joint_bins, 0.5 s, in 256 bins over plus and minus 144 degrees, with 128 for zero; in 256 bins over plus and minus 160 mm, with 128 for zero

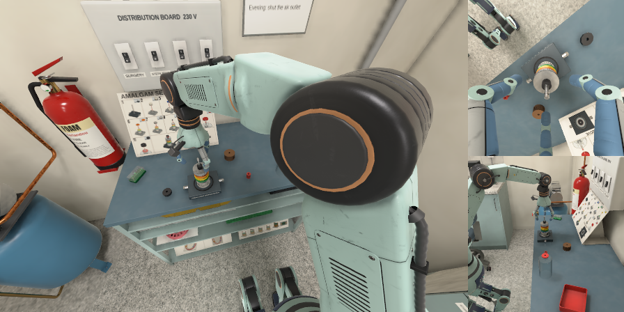R joints -29 17 80 -5 73 4, 452 243 169, 0 1 -100, 90 44 0, 85, tips 0 -51 147, 44 25 147, -44 25 147. Torso joints 161. Base. Head -11 46. Camera 60 194 573, 68 -14 -72, -20 -98 0

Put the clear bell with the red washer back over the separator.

135 123 130 129 131 128 154 128 128 128 128 128 128 128 128 128 128 128 128 128 128 128
